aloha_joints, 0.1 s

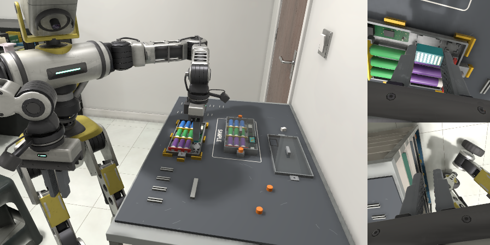R joints 118 45 -117 113 -73 77 -68, 400 -179 120, 0 0 -100, -77 -64 0, 15. L joints 93 70 -95 119 -90 87 84, 373 290 66, 0 0 -100, 57 -82 0, 35. Torso joints 383. Base. Camera 903 -313 516, -62 64 -45, 71 71 1
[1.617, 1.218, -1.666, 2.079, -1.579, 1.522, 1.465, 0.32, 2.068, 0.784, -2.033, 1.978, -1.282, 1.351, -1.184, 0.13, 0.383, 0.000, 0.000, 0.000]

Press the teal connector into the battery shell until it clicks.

[1.617, 1.219, -1.666, 2.078, -1.579, 1.521, 1.466, 0.00, 2.068, 0.784, -2.034, 1.977, -1.282, 1.351, -1.184, 0.13, 0.383, 0.000, 0.000, 0.000]
